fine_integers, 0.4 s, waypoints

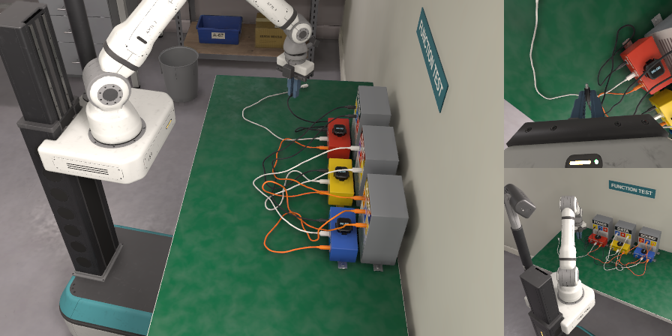R 524 316 142, 0 1 -100, 90 -44 -1, 9. Base. Camera 719 -1058 1090, -17 71 -68, 97 23 0
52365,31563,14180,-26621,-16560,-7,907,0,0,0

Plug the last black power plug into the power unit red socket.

59684,25651,14804,-30125,-8775,27,5,21,0,0
